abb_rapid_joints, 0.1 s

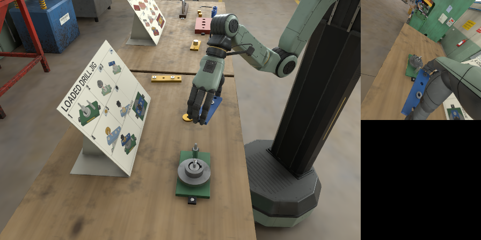R joints 3 15 115 22 -98 -29, 599 62 131, 1 0 -100, 82 57 0, 115, tips 20 -23 142, 28 135 145, 5 135 146, -16 125 146. Torso joints 702. Base. Camera 1001 608 649, -36 -67 -65, -88 47 0
MoveAbsJ [3.1,14.7,114.8,21.9,-97.8,-29.0], vmax, fine, tool0;
g_MoveTo 115.2;
Set_thumb [20.1,-22.8,141.6];
Set_index [27.6,134.6,144.7];
Set_middle [5.5,135.0,146.4];
Set_ring [-15.8,125.2,145.6];
Set_torso [702.3];
Set_base [0.0,0.0,0.0];

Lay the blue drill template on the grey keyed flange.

MoveAbsJ [-1.9,18.6,107.5,24.9,-95.5,-33.2], vmax, fine, tool0;
Set_thumb [18.1,-13.8,143.6];
Set_index [27.4,123.4,148.6];
Set_middle [5.5,127.7,147.5];
Set_ring [-15.9,125.0,145.7];
